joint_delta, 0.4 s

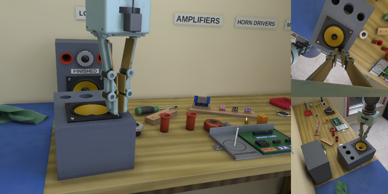R joints 49 30 130 -1 21 106, 399 -432 166, 0 0 -100, 42 -91 0, 14. Torso joints 157. Camera -162 -335 369, 91 -27 -31, -27 -96 5

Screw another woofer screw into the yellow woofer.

R508505498506497486499
